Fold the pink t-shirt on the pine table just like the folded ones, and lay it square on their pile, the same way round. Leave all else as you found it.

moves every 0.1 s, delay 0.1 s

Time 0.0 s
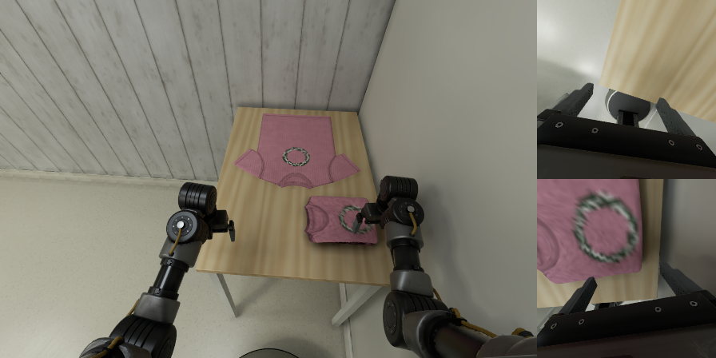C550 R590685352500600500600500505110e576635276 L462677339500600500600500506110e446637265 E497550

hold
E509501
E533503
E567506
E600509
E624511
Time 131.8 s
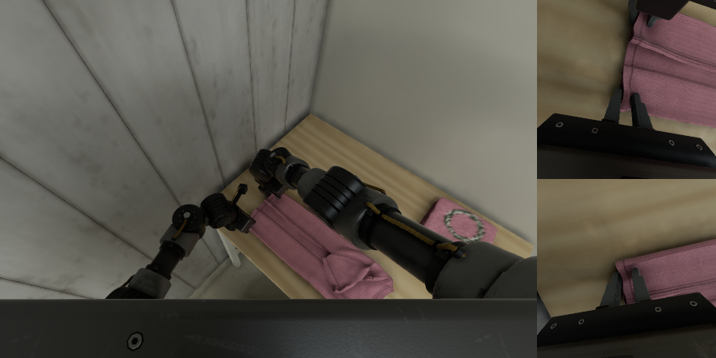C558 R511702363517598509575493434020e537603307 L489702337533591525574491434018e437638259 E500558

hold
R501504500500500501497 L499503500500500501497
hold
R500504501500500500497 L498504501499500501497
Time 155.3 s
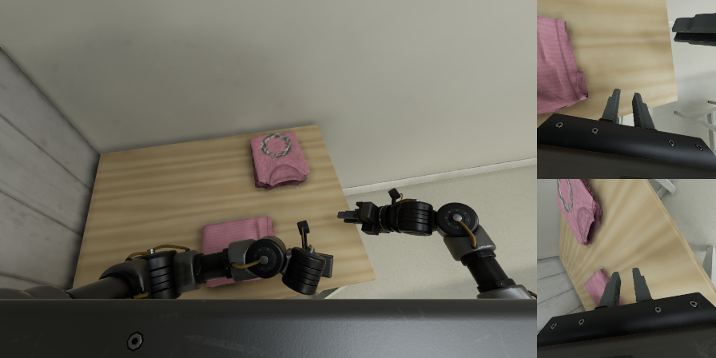C558 R562680331443575534575564483022e619626248 L536678299524590536596483479023e447632276 E500558

hold
hold
R501500500 L500500501
hold
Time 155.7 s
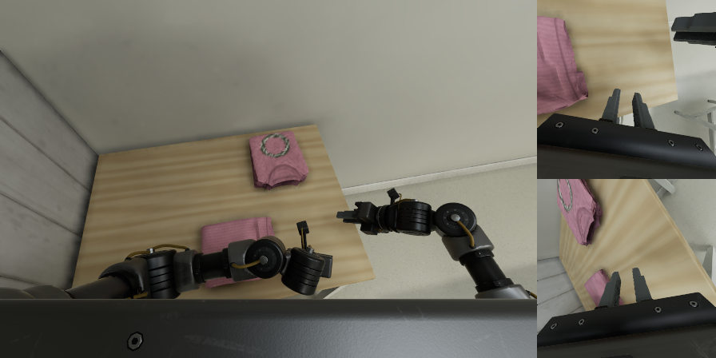C558 R562681331443575534575564484022e619627249 L536678299524590536596483479023e447632277 E500558

hold
hold
hold
L500499500e498502495
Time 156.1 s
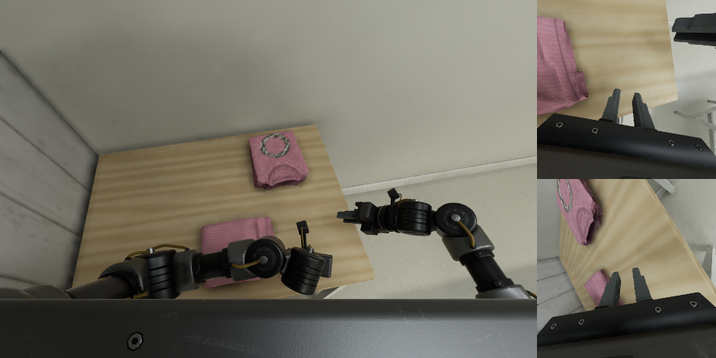C558 R562681331443575534575564483022e619627249 L536678300524590536596483479023e447632277 E500558

Le496504492
hold
Le497503493
hold
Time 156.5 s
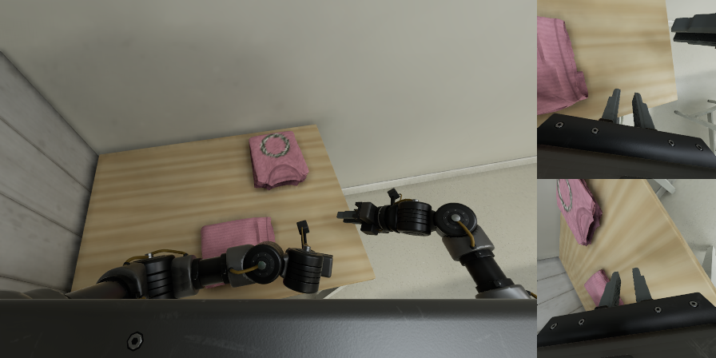C558 R562681331443575534575564483022e619627249 L536678299524590536596483478023e446633274 E500558

R500500500500500500530 L498500500500500500530e497503493
R500499494501499499500 L487500505499499500500e488505489
R500499487501498497500 L471501509498497500500e478507481
R499499481502497496500 L461500514497495499500e473508474
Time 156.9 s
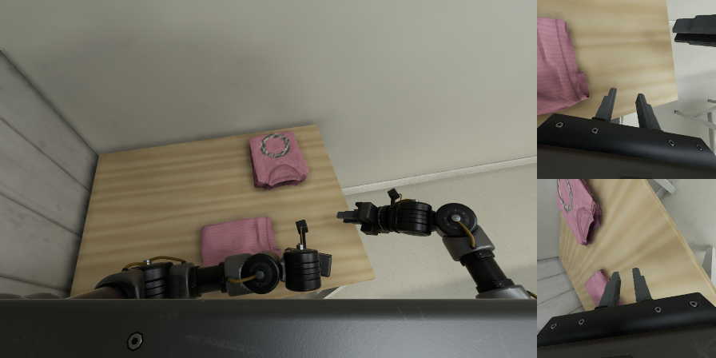C558 R562681330443575534575564484026e619627248 L534678300524590535596483479042e444635270 E500558

R496499479502497496500 L458501514496495499500e477509467
R494499479502497496500 L458501516496495499500e485509462
R493500479502497495500 L459502517496494500500e494507460
R490501479503496495500 L461502518495494500500e506505460
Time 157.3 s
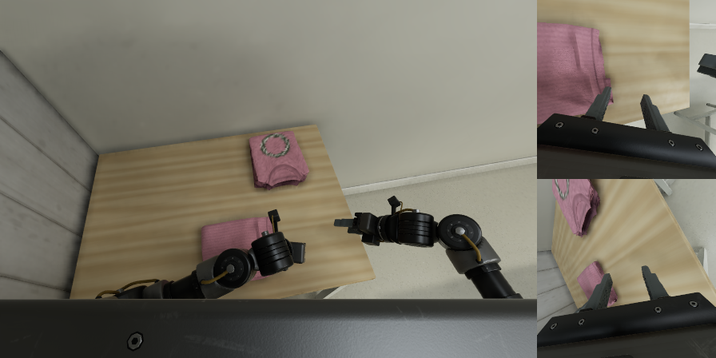C558 R561680322446577534579560489052e621626241 L518678306523592532597480486053e436639256 E500558

R487500479503496495500 L465502517495494500500e516503466
R485500480503496495500 L468502519495493500500
R482500482502496494500 L472503519495493500500
R480500486502496494500 L480503517494493500500
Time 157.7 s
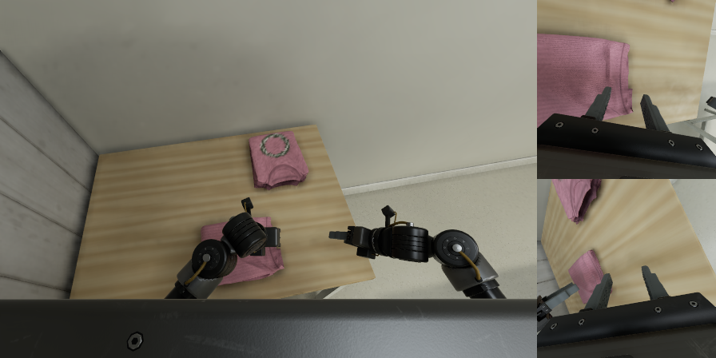C558 R556680314450580534584554496052e619627235 L503679313521594526598479496053e441640241 E500558

R479500489502496493500 L488503516494494501500
R476501491502495492500 L495503517495494504500
R472502491502495490500 L497504518496495507500
R468503492502495490500 L498504517496496508500
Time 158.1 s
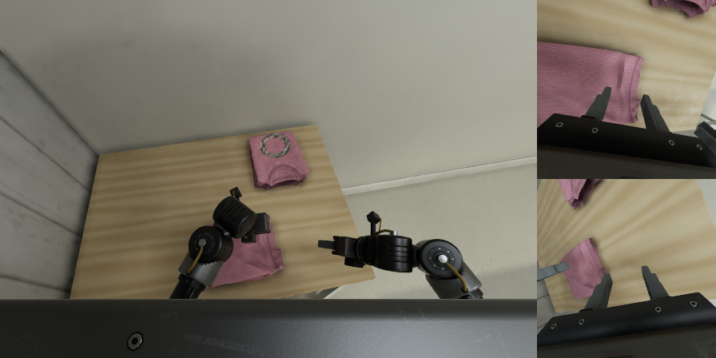C558 R549680309455583534588547502052e613630233 L497681319519596521598479505053e450640242 E500558

R464504491502495490500 L501504515496496507500
R463505491502495490500 L505504513496496507500
R461505490502495491500 L508504512496497507500
R462505491502496492500 L510504512496497506500
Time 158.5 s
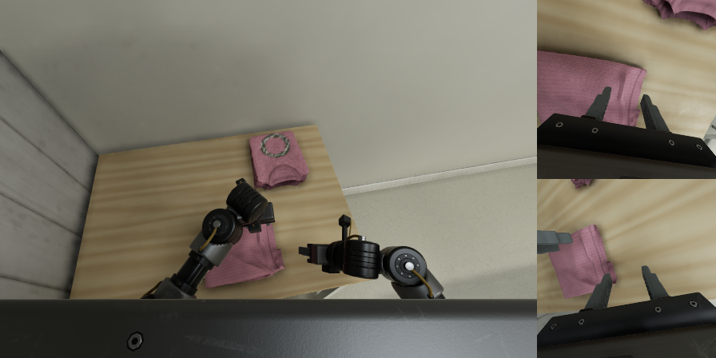C558 R535682305465588533594534510052e600635232 L497683325508598516599490512053e449638255 E500558

R463505492502496492500e503500530 L512504511496497506500
R465505492501497492500e509498554 L515504510496497506500
R468506493501497492500e502496564 L517505509497497505500
R478504495501498495500 L513503506498498503500
